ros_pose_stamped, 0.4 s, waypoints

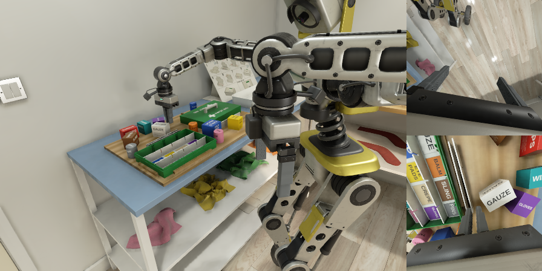R 536 -328 104, 0 0 -100, 67 -74 0, 10. L 305 343 247, 0 0 -100, 0 100 0, 110. Base. Camera 447 716 519, -5 -90 -44, -99 10 -9
right_pose: {position: {x: 0.5362, y: -0.3280, z: 0.1040}, orientation: {x: 0.933, y: 0.361, z: 0.002, w: 0.001}}
right_gripper: {position: 0.0102}
left_pose: {position: {x: 0.3047, y: 0.3431, z: 0.2466}, orientation: {x: 0.000, y: 1.000, z: 0.000, w: 0.000}}
left_gripper: {position: 0.1100}
base: {forward: 0.0000, left: 0.0000, turn_left: 0.000}

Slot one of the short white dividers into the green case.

right_pose: {position: {x: 0.5298, y: -0.3215, z: 0.0675}, orientation: {x: 0.932, y: 0.362, z: 0.001, w: 0.001}}
